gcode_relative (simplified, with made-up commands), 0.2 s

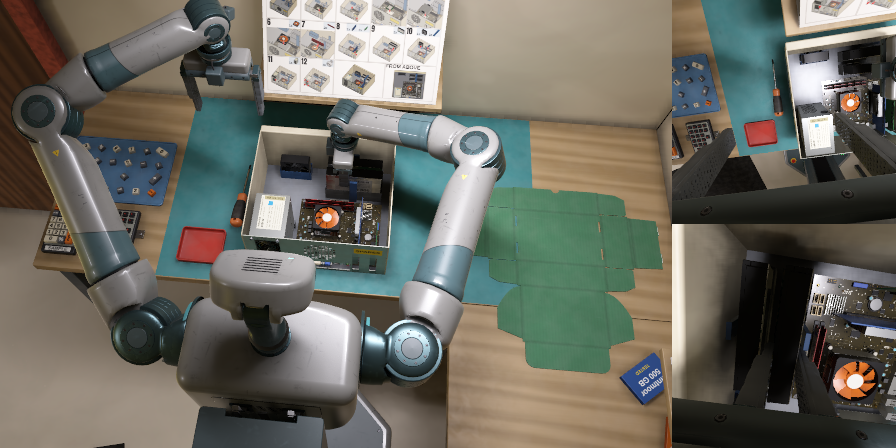R 636 -71 944, 0 1 -100, -100 0 0, 26. L 599 181 1269, 0 0 -100, 0 -100 0, 128. Base. Camera -242 -151 2401, 45 5 -89, 10 -100 -1

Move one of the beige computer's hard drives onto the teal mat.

T1 G91 G1 X0.2 Y-0.4 Z41.3 A0.0 B0.0 C0.0 S0.0
T2 G91 G1 X-0.3 Y-0.1 Z0.2
